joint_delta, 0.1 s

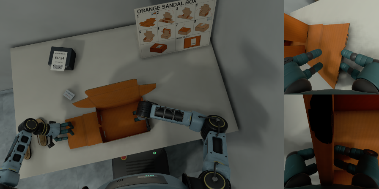R joints 46 28 -79 100 49 -88 -26, 382 -73 12, 1 -4 -100, -11 99 -4, 7, tips 19 -12 106, 19 12 106, -19 12 106, -19 -11 105. L joints 5 68 -33 86 110 -75 -85, 332 334 23, -19 -63 -75, -28 77 -58, 39, tips 19 27 112, 19 -28 113, -19 -29 113, -19 29 113. Torso joints 720. Base. Camera 251 -38 1118, 22 -3 -98, -13 -99 0

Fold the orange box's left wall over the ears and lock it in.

R498490494487498501500497t500504497i500500500m500500500r500505498 L560459473473443413441499t500499499i500500500m500500500r500501500 B500500500
